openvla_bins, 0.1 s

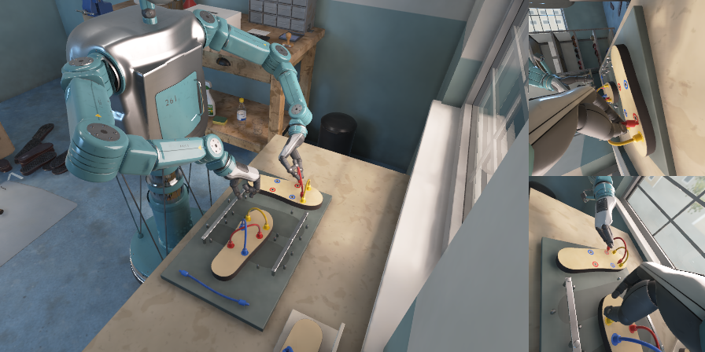R -56 57 1016, -3 76 65, 98 -12 19, 10, tips 15 29 124, 16 64 126, 6 44 74. L 117 -1 1136, 43 90 -10, 84 -36 40, 0, tips 15 -41 125, 17 -51 126, 6 -44 68. Base. Camera 817, 3 -76 -65

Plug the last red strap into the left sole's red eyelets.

128 128 128 128 128 128 26 128 128 128 128 128 128 128 128 128 129 127 129 128 128 128 0 128 132 128 127 124 129 128 128 130 128 128 128
